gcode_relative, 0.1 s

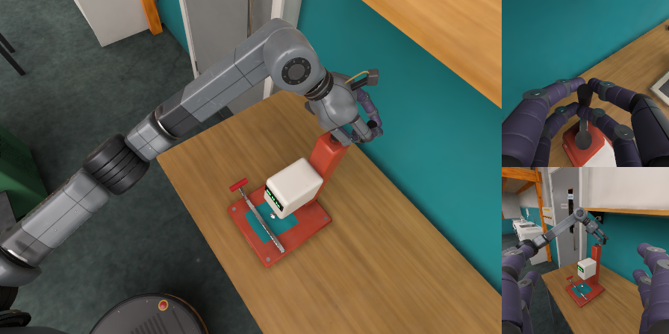R 418 -299 1451, 63 78 -7, 78 -62 4, 151, tips 22 -87 176, 22 87 176, -22 87 176, -22 -87 176. L 902 66 1305, 58 -45 -68, -62 -78 0, 2, tips 22 12 175, 22 -10 177, -22 -16 178, -22 -4 168. Camera 473 -88 1845, 27 36 -89, 83 -56 3

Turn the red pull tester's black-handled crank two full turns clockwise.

T1 G91 G1 X0.2 Y0.1 Z0.0
T2 G91 G1 X-13.2 Y-4.8 Z0.0 A0.0 B0.0 C0.0 S0.0
T2 M100 (thumb) 0.0 1.0 0.1
T2 M100 (index) 0.0 -1.1 0.6
T2 M100 (middle) 0.0 -1.3 0.4
T2 M100 (ring) 0.0 0.9 0.2
